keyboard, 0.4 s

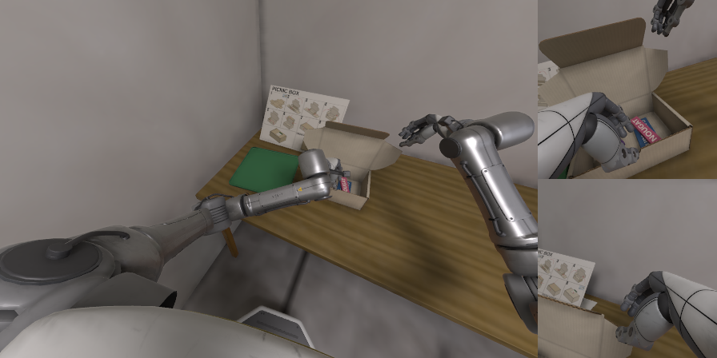R 472 368 525, -33 86 40, 43 -24 87, 26, tips 15 30 134, 25 72 135, 6 72 135, -12 73 132. L 260 524 463, 38 92 -5, -39 11 -91, 26, tips 15 -29 134, 24 -72 135, 6 -71 135, -12 -72 132. Base. Head 17 47. Camera 1441, 0 74 68, 100 0 0

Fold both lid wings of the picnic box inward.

R> d30 f18 w5 k5 e1 j3 L> a52 r42 w45 q1 l2
